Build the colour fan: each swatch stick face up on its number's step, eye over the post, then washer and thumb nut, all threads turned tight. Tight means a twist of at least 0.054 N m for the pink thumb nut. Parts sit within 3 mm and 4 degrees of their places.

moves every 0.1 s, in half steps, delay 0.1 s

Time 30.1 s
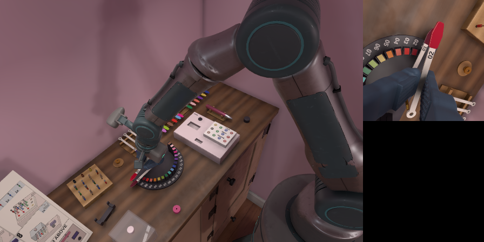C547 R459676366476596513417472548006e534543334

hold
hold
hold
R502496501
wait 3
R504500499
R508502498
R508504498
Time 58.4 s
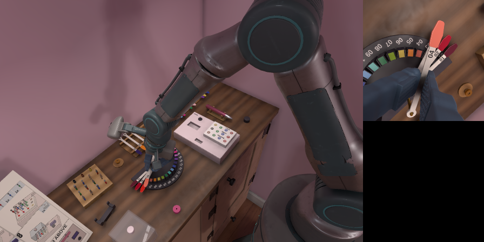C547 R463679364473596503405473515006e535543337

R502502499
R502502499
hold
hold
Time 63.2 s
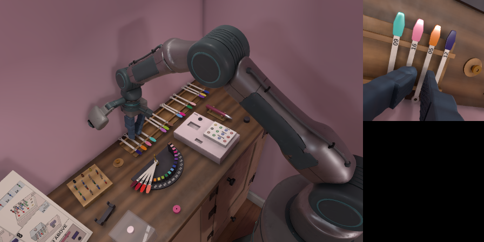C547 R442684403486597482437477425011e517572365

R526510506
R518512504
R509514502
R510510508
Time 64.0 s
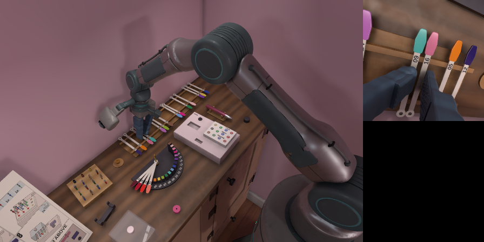C547 R449689407486597482438477425011e519572368

R466482480
R459488471
R463498470
R478508479
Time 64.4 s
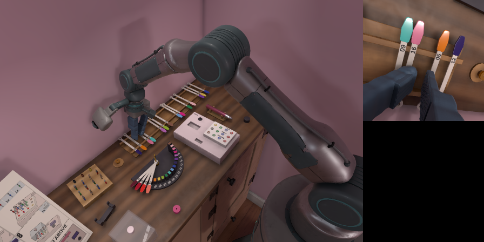C547 R443686404486597482438477425011e517573365

R492512492501500502500
R502514499
R504516501
R502518499
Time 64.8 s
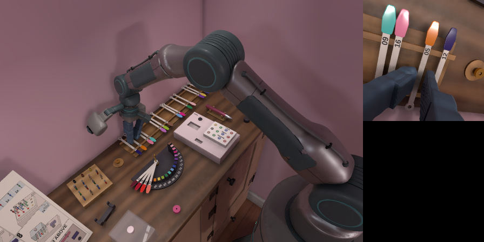C547 R440689401486597483438477425011e515575365

R502514499
R502508499
hold
hold
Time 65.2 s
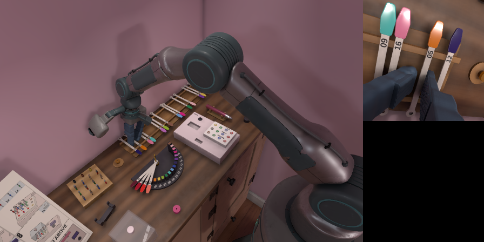C547 R440691401485597482438477425011e514576365

R502504499500500500496
hold
hold
hold
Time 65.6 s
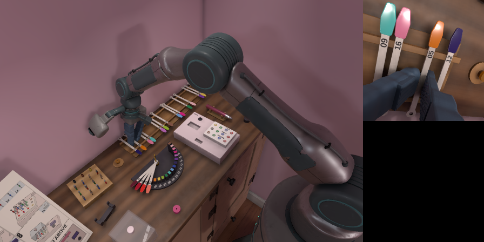C547 R440691401485597482438477425007e514577365

hold
R502504499502500499497
hold
hold
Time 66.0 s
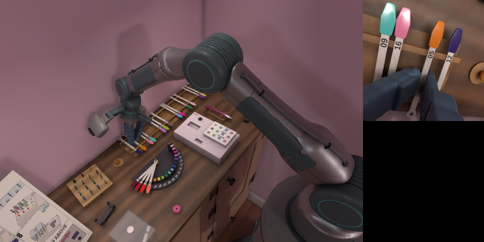C547 R440691401486597482438477425006e514577365

R502490499
R503472497
R508438492501504502500
R518412483501510502500
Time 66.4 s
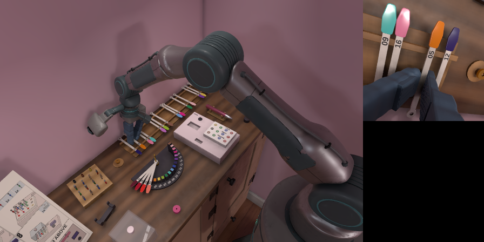C547 R440688401486597483437478425006e515575365

R531400467501522502500
R545410451501534502500
R556434430499548504500
R564460413497558505500
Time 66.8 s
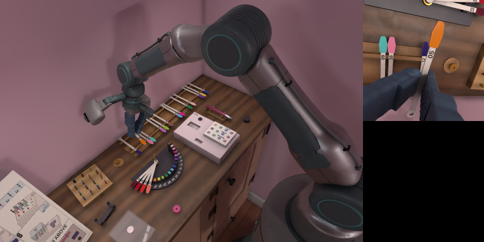C547 R447670394481597487425477438006e524559357

R567482400496564507500
R562494399496562507500
R550504408496554507500
R538512426494544508500
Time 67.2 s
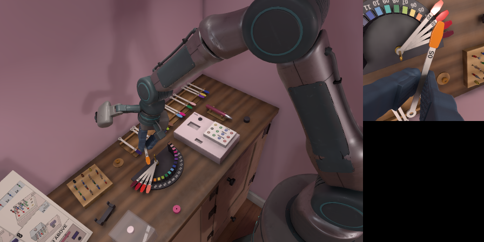C547 R460667373471596495407471477006e538543342

R526526448495530505500
R516536467497518503500
R508536483
R505524495
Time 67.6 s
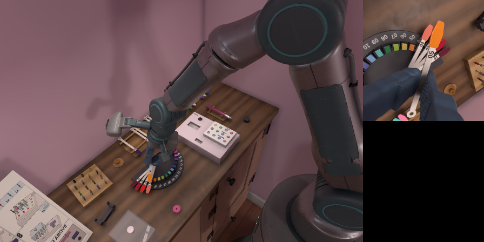C547 R464673364467594499406467497006e541539336

R502508499
hold
hold
R504498499
R506502500500502500500
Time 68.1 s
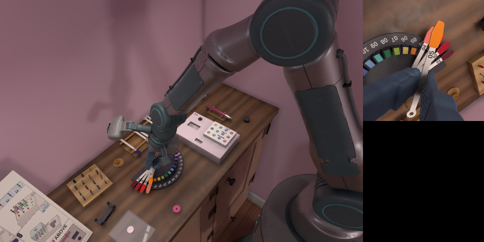C547 R464675363467594499406467497006e540540337

R508506500
R508508500
R506508500
R504508499
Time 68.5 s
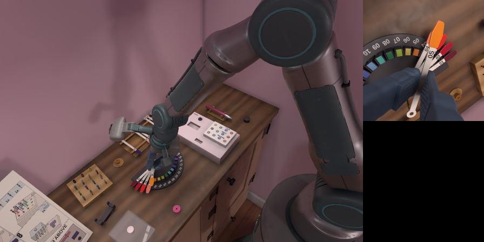C547 R465677363467594499406467498006e539541337

R502508499
R502508499
R502506499
R502504499
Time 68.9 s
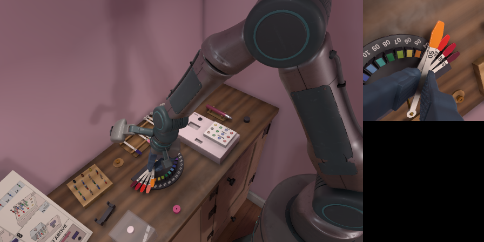C547 R465679363467594499406467498006e538542338

R502502499
R502502499
hold
hold
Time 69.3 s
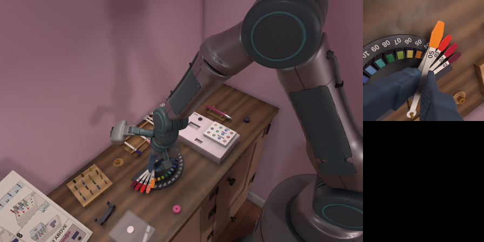C547 R465680363467594499406467498006e537542338

hold
R502502499
R502508499
R502512499
R502512499
